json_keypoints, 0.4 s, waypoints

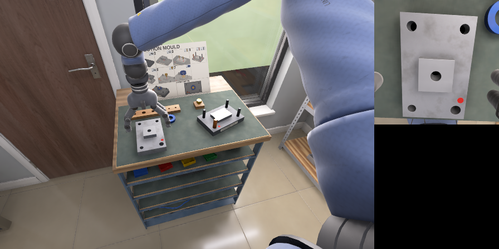R 711 -40 94, 0 -1 -100, -7 -100 1, 145, tips 0 -85 177, 15 83 178, -15 83 178. Camera 136 -29 619, 69 -23 -69, -31 -95 0
{"arm": {"points": [711.8, -39.3, 214.1, 717.5, 42.1, 93.5, 705.3, -122.3, 94.7], "thumb": [0.0, -84.6, 176.9], "index": [15.2, 82.8, 178.2], "middle": [-15.2, 82.9, 178.0]}}

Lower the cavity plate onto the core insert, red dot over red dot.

{"arm": {"points": [712.2, -39.2, 206.7, 717.9, 42.6, 86.3, 706.0, -122.2, 87.1], "thumb": [0.0, -84.4, 176.9], "index": [15.2, 83.2, 178.0], "middle": [-15.2, 83.3, 177.9]}}
